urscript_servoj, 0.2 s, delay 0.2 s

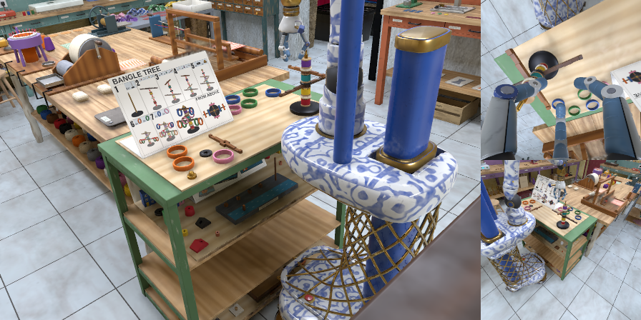R joints 50 7 29 110 -3 64 -55, 406 -143 1109, 0 1 -100, 81 59 0, 50, tips 0 -33 146, 28 16 146, -29 16 146. Torso joints 578. Base. Camera -629 960 1560, 67 -53 -51, -65 -76 -7
servoj([0.8737, 0.1152, 0.5114, 1.9259, -0.0540, 1.1238, -0.9662])
rq_move(166)
set_thumb([0.000, -0.033, 0.146])
set_index([0.028, 0.016, 0.146])
set_middle([-0.029, 0.016, 0.146])
set_torso([0.578])
set_base([0.000, 0.000, 0.0000])

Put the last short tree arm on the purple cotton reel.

servoj([0.7220, 0.0754, 0.6189, 2.0289, -0.0353, 1.0602, -0.9429])
rq_move(163)
set_thumb([0.000, -0.034, 0.147])
set_index([0.030, 0.017, 0.147])
set_middle([-0.030, 0.017, 0.147])
set_base([0.000, 0.000, -0.0001])
